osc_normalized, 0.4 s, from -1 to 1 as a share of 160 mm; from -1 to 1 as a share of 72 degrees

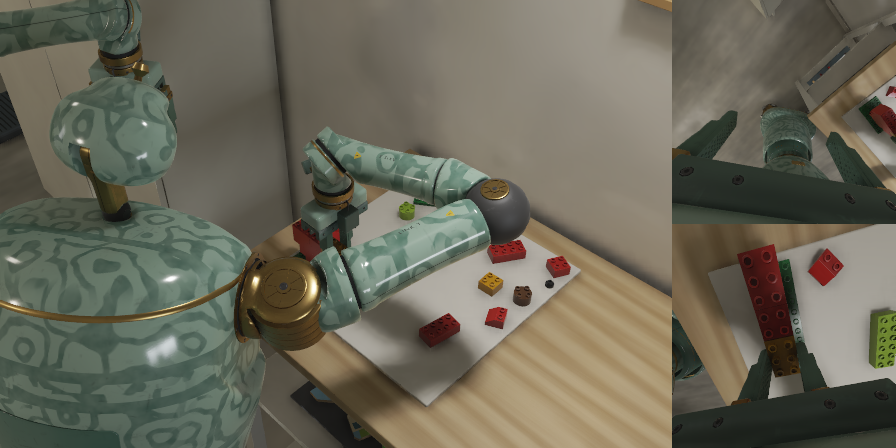R 424 -223 850, 1 0 -100, 84 -55 1, 30. L 466 134 1037, 0 0 -100, 0 -100 0, 110. Base. Camera -535 -511 1822, 71 21 -67, 25 -97 -4

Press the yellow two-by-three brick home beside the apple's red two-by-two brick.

[-0.002, 0.000, -0.047, 0.000, 0.000, 0.000, 1.00, -0.002, 0.001, 0.001, 0.000, 0.000, 0.000, -1.00, 0.000, 0.000, 0.000]
